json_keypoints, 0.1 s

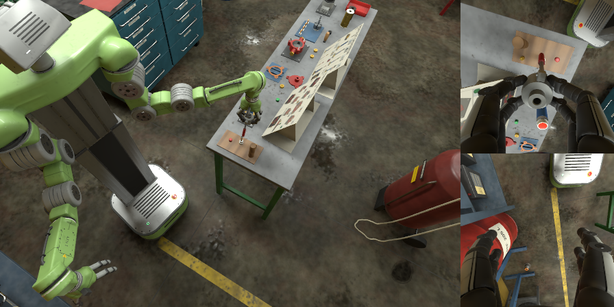R 434 -378 215, 0 0 -100, 0 100 0, 126, tips 18 -74 147, 18 74 147, -18 74 147, -18 -74 147. L 409 550 231, 1 0 -100, -91 -41 -1, 29, tips 20 22 146, 18 -23 146, -18 -22 145, -18 22 145. Base. Camera 794 -93 1261, -28 37 -88, 76 65 3
{"right": {"points": [434.2, -377.5, 335.0, 433.9, -450.6, 215.0, 433.9, -304.5, 215.0], "thumb": [18.4, -73.8, 146.7], "index": [18.4, 73.6, 146.7], "middle": [-18.4, 73.6, 146.7], "ring": [-18.4, -73.6, 146.7]}, "left": {"points": [407.7, 550.3, 350.6, 386.3, 540.1, 230.4, 431.3, 560.1, 230.8], "thumb": [19.9, 21.7, 145.8], "index": [18.4, -23.5, 145.8], "middle": [-18.4, -22.3, 145.5], "ring": [-18.4, 22.1, 145.5]}, "base": [0.0, 0.0, 0.000]}

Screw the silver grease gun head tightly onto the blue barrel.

{"right": {"points": [434.3, -377.3, 335.0, 434.1, -450.3, 215.0, 434.1, -304.2, 215.0]}, "left": {"points": [376.6, 592.7, 356.8, 361.3, 585.6, 236.7, 392.7, 599.9, 236.8], "thumb": [18.4, -4.3, 133.9], "index": [18.4, 13.6, 127.4], "middle": [-18.4, 14.1, 127.6], "ring": [-18.4, -13.0, 128.0]}, "base": [0.1, -0.1, 0.000]}
